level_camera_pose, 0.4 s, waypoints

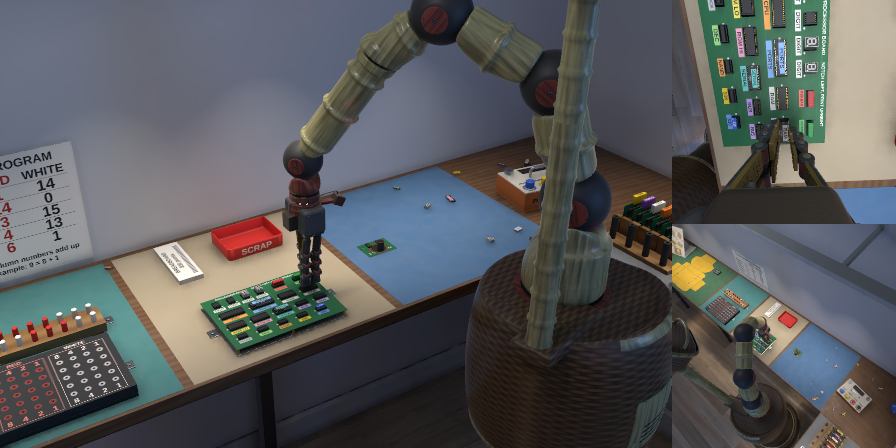R -76 934 1441, 0 100 0, -52 0 86, 14. Base. Camera 990, -1 49 87, 100 1 0
R481733610500600500448500586014 B500500500

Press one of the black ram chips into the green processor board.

R481734611500600500448500586000
